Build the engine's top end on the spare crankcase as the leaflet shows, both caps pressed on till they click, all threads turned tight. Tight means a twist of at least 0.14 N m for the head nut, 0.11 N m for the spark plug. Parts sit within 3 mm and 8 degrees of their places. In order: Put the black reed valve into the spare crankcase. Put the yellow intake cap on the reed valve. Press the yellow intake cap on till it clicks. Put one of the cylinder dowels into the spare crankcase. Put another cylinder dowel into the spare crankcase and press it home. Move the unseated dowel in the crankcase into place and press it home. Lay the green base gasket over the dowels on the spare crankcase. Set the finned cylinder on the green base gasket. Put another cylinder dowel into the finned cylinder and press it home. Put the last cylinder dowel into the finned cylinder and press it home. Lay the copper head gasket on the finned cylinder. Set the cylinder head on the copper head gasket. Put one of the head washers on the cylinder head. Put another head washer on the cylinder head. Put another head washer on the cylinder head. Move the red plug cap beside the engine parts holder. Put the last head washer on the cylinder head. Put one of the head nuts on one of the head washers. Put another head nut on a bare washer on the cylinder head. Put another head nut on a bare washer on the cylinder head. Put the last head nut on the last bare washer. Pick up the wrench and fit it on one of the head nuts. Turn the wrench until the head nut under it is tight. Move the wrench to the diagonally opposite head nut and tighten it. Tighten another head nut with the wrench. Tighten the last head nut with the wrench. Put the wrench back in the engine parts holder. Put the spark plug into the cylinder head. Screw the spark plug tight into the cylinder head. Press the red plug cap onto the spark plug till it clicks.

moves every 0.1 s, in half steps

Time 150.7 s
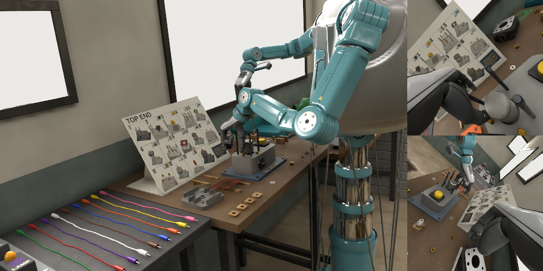C515 R538570633499600500432500427000t511544617i519545623m508549625e616520685 L517599561501600500578499438035t516487624i515416625m506457574e570563483

Rt502500499i505502501m496497499 L505526489t498513500
Rt500492501i503506502m497500500 L506514492
Rt500488503i502508503m501502502 L505498493t498514500
Rm501503502 L503480497
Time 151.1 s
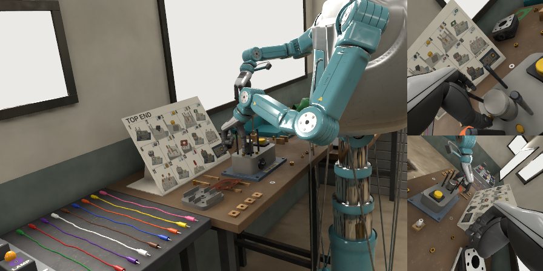C515 R537570632500600500432500427000t512536618i526550626m505550626e616520685 L518598560501600499579499438047t514499624i515416625m506457574e570563483

Rt502509498i499498499m500495497 L501466503t500501500
Rt505531486i494484492m498484488 L501468503t501493500
Rt508543474i492476486m497477482 L499480502t501491500
Rt506534479i496481489m497481486 Lt501493500
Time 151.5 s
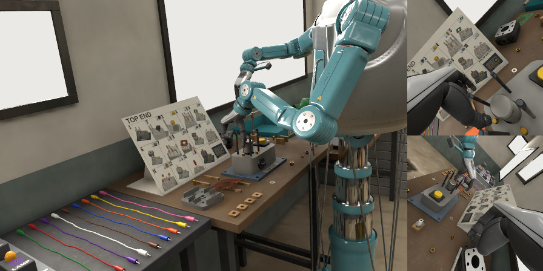C515 R537570633500600500432500427000t513543617i519546624m507547624e616520685 L518593561500600500579500438043t515495625i515416625m506457574e569563483

Rt505528483i500484492m496485490
Rt504521487i500489495m497488492
Rt502514491i501493497m498491495
Rt502511493i503494498m497494497
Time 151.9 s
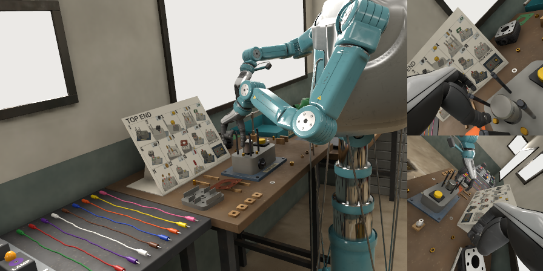C515 R537570633500600500432500427000t513543617i521546624m508548624e616520685 L518592561500600500579500438040t515491625i515416625m506457574e569563483

Rt500499500i506506503m496495494
Rt497476506i503532506m496491480
Rt496455506i499550503m501494463
Rt495448502i494550497m501500462
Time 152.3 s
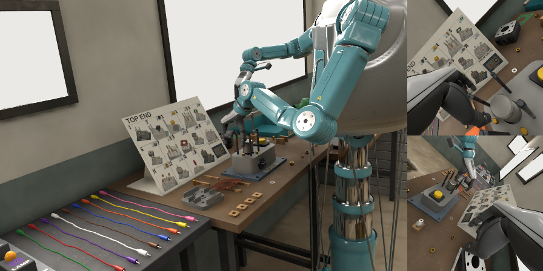C515 R537570633500600500432500427019t511523623i526574630m505540603e616520685 L518593561500600500579500438040t515491625i515416625m506457574e569563483

Rt502464498i494530495m500507474
Rt504484498i496516495m501505489
Rt503492499i496506498m501501495
Rt501497500m501499497
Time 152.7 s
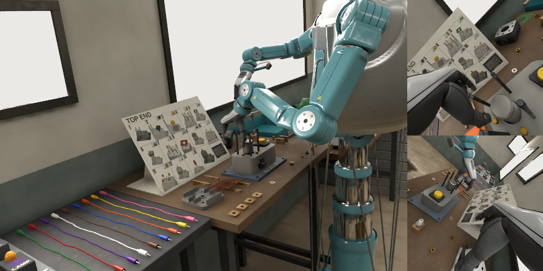C515 R537570633500600500432500427073t513487622i518605624m505546577e616520685 L518593561500600500579500438040t515491625i515416625m506457574e569563483

Rt501498500
Rt501500500i498501499
Rt501501501i499500500m500499499
hold
hold
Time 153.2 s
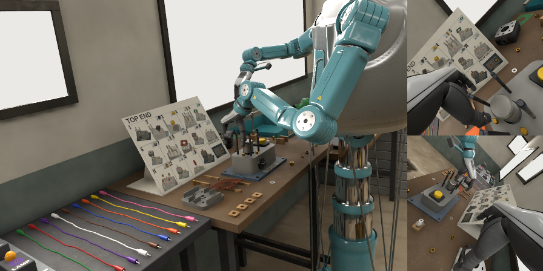C515 R537570633500600500432500427074t514486622i516607623m506544575e616520685 L518593561500600500579500438040t515491625i515416625m506457574e569563483

hold
R495510515498512499500t501511502i499495502 L501484492
R488520532496524498500t501512502i499490502 L500468480
R485526544496532500500t500513501i499489501 L499458458
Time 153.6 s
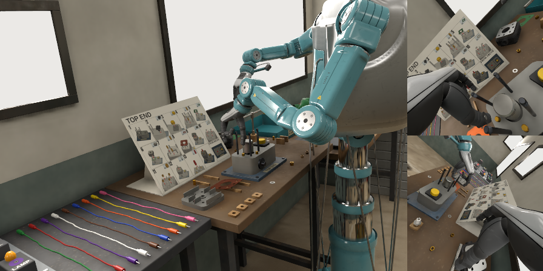C515 R536572636500600499426499433062t515495624i515601625m506544575e617519685 L518589559500600500578500438040t515491625i515416625m506457574e568562481

R483530547496536500500t500510498i500488498 L499456434
R483530549496538500500t500510492i500489493 L500452415e497476427
R483530549496538500500t500512484i500488485 L499450408
R483530549496538500500t501510485i501489485 L498448405
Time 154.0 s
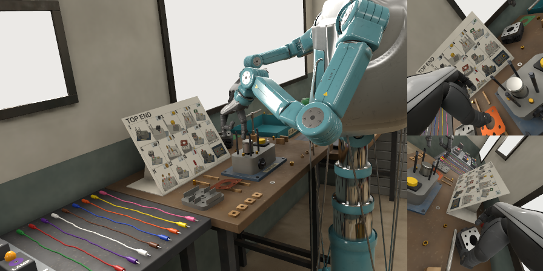C515 R533577644500600495412498452042t515508620i515586621m506544575e620519686 L518581545499600500579501438040t515491625i515416625m506457574e568558467

R483530549496538500500t501509489i501490489 L500448406
R483532549496536498500t500504495i501491496 L501448404
R483532547496536498500t500503498i500497499 L499446403
R483530547496538500500 L498446405
